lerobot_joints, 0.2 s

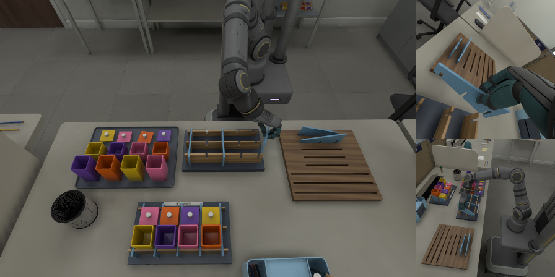R joints 54 24 46 95 26 64 -93, 480 -4 134, 2 6 -100, 33 94 7, 0, tips 13 35 104, 21 46 105, 6 46 105. Torso joints 399. Base. Camera 866 -182 694, -55 -1 -83, 0 100 -1
{"j1.pos": 53.8, "j2.pos": 24.1, "j3.pos": 45.5, "j4.pos": 95.4, "j5.pos": 26.3, "j6.pos": 64.2, "j7.pos": -93.4, "grip.pos": 0, "thumb_x.pos": 13.3, "thumb_y.pos": 34.8, "thumb_z.pos": 104.3, "index_x.pos": 20.6, "index_y.pos": 45.6, "index_z.pos": 105.2, "middle_x.pos": 5.6, "middle_y.pos": 45.6, "middle_z.pos": 105.0, "t1.pos": 399.5, "forward.pos": 0.0, "left.pos": 0.0, "turn_left.pos": 0.0}

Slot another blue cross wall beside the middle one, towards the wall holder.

{"j1.pos": 53.1, "j2.pos": 32.5, "j3.pos": 45.2, "j4.pos": 84.1, "j5.pos": 19.3, "j6.pos": 76.0, "j7.pos": -99.6, "grip.pos": 0, "thumb_x.pos": 19.9, "thumb_y.pos": 76.1, "thumb_z.pos": 74.3, "index_x.pos": 14.1, "index_y.pos": 23.7, "index_z.pos": 93.1, "middle_x.pos": 3.4, "middle_y.pos": 25.3, "middle_z.pos": 90.9, "t1.pos": 399.6, "forward.pos": 0.1, "left.pos": 0.1, "turn_left.pos": 0.0}
